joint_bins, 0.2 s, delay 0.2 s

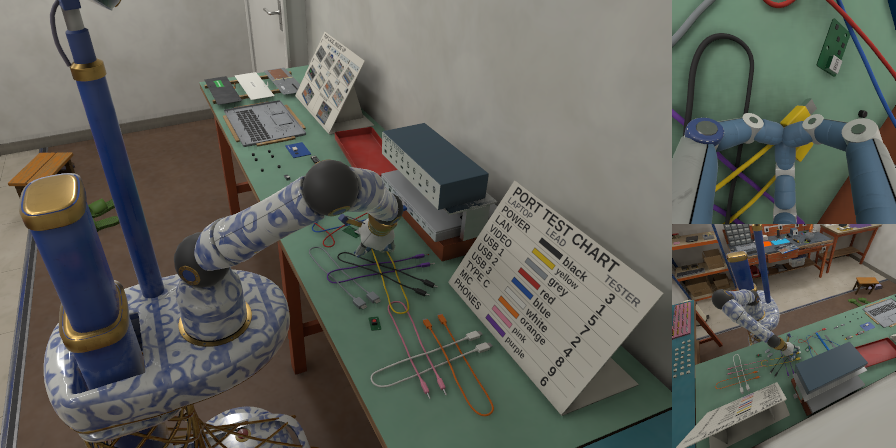R joints 40 50 55 114 -15 26 -7, 502 158 824, 8 54 -84, 92 29 27, 1, tips 0 -9 132, 6 3 130, -8 6 132. Torso joints 474. Base. Camera 26 -916 1722, 27 77 -57, 94 -35 -3

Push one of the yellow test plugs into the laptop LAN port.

128 128 128 128 128 128 128 0 128 129 127 126 127 127 129 127 127 128 128 128 128
